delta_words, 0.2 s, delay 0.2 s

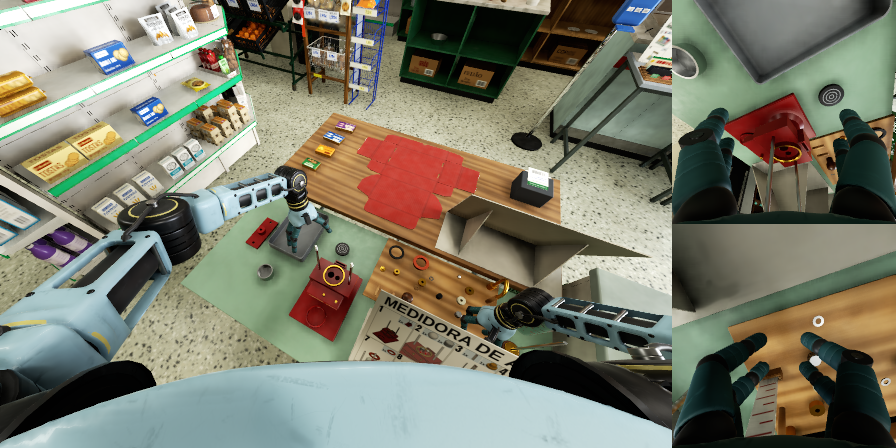R 417 736 103, -7 99 -8, -71 0 70, 34, tips 19 -25 131, 19 25 131, -19 25 131, -19 -25 131. L -89 643 374, 15 97 -22, 83 0 55, 112, tips 19 66 131, 19 -66 131, -19 -66 131, -19 66 131. Base. Camera 801, 0 84 55, 100 0 0

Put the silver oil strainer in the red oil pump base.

R left 5 down 11 away 18 cw 8 close 1t500501499i500501499m500501499r500499499 L right 0 B500500500
